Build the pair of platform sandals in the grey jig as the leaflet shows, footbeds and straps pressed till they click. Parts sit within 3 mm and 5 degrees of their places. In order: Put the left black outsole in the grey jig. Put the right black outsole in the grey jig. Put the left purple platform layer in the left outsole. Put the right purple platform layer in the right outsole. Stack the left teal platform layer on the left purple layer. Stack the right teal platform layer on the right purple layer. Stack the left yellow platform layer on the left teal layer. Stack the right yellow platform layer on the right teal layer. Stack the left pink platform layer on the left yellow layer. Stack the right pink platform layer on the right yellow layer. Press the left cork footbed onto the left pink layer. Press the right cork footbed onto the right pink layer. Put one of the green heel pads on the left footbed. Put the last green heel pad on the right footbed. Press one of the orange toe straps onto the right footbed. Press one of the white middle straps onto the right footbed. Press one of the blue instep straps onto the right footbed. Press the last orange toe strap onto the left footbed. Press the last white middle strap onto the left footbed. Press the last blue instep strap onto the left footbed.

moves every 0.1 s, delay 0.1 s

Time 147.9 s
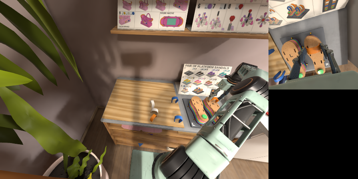C545 R666642372499600502599501489059e608555307

R501506499500501500500
R501508499
R500507500
hold
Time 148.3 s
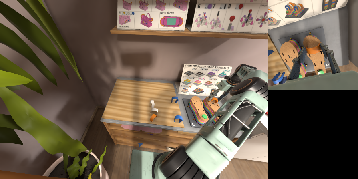C545 R666644371499600502599501488059e608556307

R500501500
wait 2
R500506500
R500512500
R500515500
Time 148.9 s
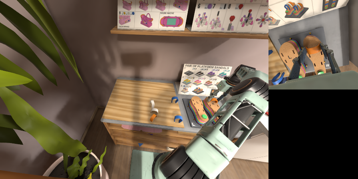C545 R667645371499600502599501488059e608556308

R500519501
R500520501500500500500
R500519501
R500513501
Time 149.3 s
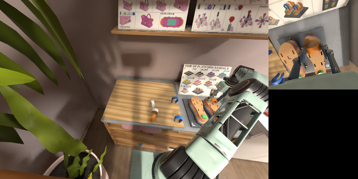C545 R667646372499600502599501488059e609558309

R500507500
R500501500
R500495500
R500494500
